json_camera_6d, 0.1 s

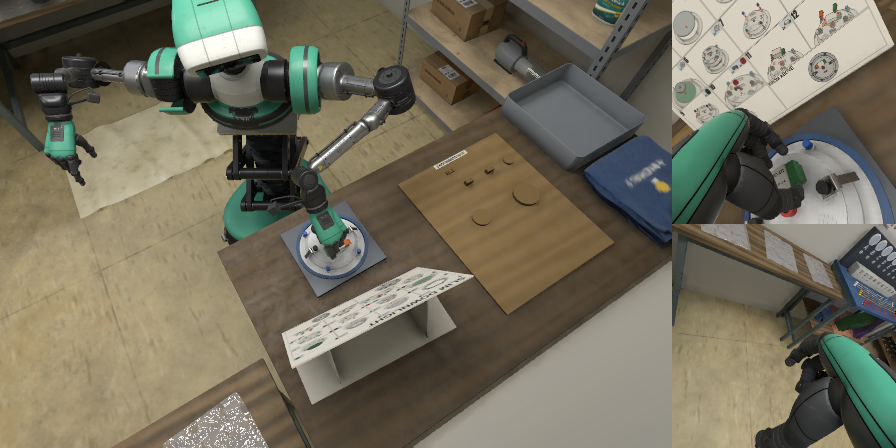R -679 -154 1102, 3 50 87, -2 87 -50, 55, tips 15 -1 125, 15 94 125, 6 43 74, -10 40 66, -22 39 60. L -24 66 1105, 5 49 87, -53 -73 43, 23, tips 15 -20 125, 15 -74 126, 6 -43 74, -10 -40 65, -21 -39 58. Base. Camera 1870, -3 -50 -87
{"right": {"position": [-0.679, -0.154, 1.102], "rotation": [0.999, 0.000, -0.035, -0.017, 0.866, -0.500], "gripper": 0.055, "thumb": [0.015, -0.001, 0.125], "index": [0.015, 0.094, 0.125], "middle": [0.006, 0.043, 0.074], "ring": [-0.010, 0.040, 0.066], "little": [-0.022, 0.039, 0.060]}, "left": {"position": [-0.024, 0.066, 1.105], "rotation": [-0.844, 0.485, -0.227, -0.534, -0.726, 0.434], "gripper": 0.023, "thumb": [0.015, -0.020, 0.125], "index": [0.015, -0.074, 0.126], "middle": [0.006, -0.043, 0.074], "ring": [-0.010, -0.040, 0.065], "little": [-0.021, -0.039, 0.058]}, "base": [0.000, 0.000, 0.000]}

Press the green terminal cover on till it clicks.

{"right": {"position": [-0.679, -0.154, 1.102], "rotation": [0.999, 0.000, -0.035, -0.017, 0.866, -0.500], "gripper": 0.054, "thumb": [0.015, -0.001, 0.125], "index": [0.015, 0.094, 0.126], "middle": [0.006, 0.043, 0.075], "ring": [-0.010, 0.040, 0.067], "little": [-0.021, 0.039, 0.060]}, "left": {"position": [-0.028, 0.057, 1.104], "rotation": [-0.845, 0.477, -0.241, -0.533, -0.725, 0.436], "gripper": 0.023, "thumb": [0.015, -0.020, 0.125], "index": [0.015, -0.074, 0.126], "middle": [0.006, -0.043, 0.073], "ring": [-0.010, -0.040, 0.066], "little": [-0.021, -0.039, 0.059]}, "base": [0.000, 0.000, 0.000]}
